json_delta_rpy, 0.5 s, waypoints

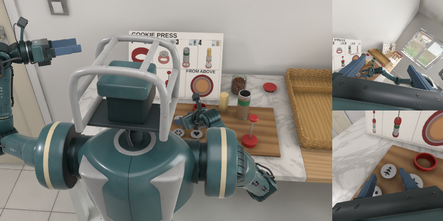R 543 -101 55, 62 48 -62, 62 -78 2, 60. L 352 222 524, 41 -91 -7, -84 -41 35, 110. Base. Camera -584 -138 1133, 73 7 -68, 8 -100 -2

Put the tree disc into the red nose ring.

{"right": {"position": {"x": 21.2, "y": 14.8, "z": -18.1}, "grip": 0.37}, "left": {"position": {"x": 0.1, "y": 0.1, "z": 0.0}}, "base": {"forward": -0.2, "left": 0.0, "turn_left": 0.0}}
